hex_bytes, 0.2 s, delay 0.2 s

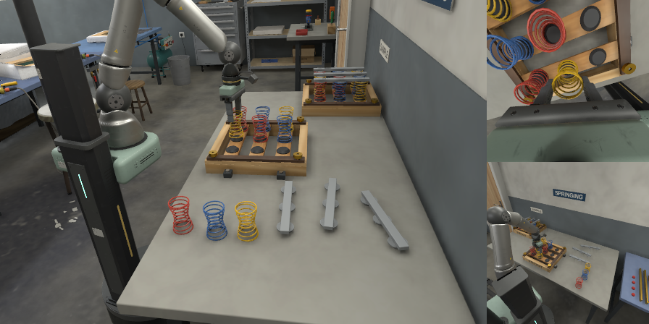R -63 481 1231, 0 100 0, -42 0 -91, 55. Base. Camera 628, -3 48 88, 100 6 0

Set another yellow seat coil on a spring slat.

80380281580080080097C800800800
